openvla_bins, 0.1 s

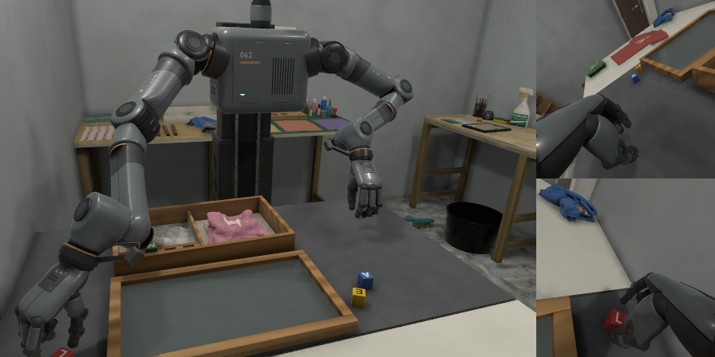R -342 276 643, -9 95 29, -51 21 -83, 27, tips 17 16 124, 26 76 125, 6 44 75, -13 40 67. L 247 85 1115, -13 94 33, -29 -35 89, 33, tips 17 -22 124, 26 -71 124, 6 -71 125, -15 -71 121. Base. Camera 541, 4 -93 -36

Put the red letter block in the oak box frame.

128 131 129 128 128 128 73 128 128 128 128 128 128 128 128 128 128 128 128 128 128 128 128 128 128 87 128 128 128 128 128 128 128 128 128 128 128 128 128 128 128
